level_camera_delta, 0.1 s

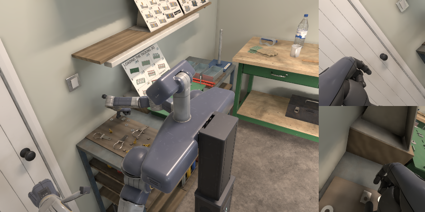R -328 995 1349, -18 97 16, 68 1 74, 25, tips 16 19 106, 16 74 108, 7 44 74, -10 40 66, -21 39 59. L -443 727 527, -31 88 36, 57 48 -66, 51, tips 15 -2 124, 14 -92 125, 6 -44 74, -10 -40 66, -21 -39 59. Base. Camera 1038, -4 57 82, 100 7 0

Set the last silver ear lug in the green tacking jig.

R500506500500500500501t500499501i500500500m500500500r500500500l501500499 L500500500t500500500i500500500m500500500r500500499l500499500 B500500500
